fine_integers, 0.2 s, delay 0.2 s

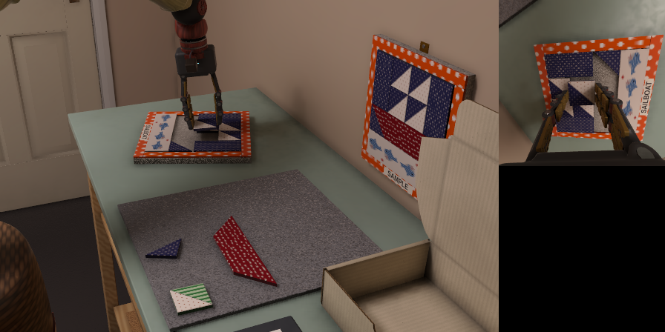R 613 403 73, 10 -2 -99, -94 31 -10, 56. Base. Camera 271 -937 653, 29 84 -46, 95 -32 0
61298,40278,7306,-17947,24882,-1100,5639,0,0,0

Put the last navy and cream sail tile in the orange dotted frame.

61295,40465,5935,-18209,24953,-1113,5298,-1,-1,0
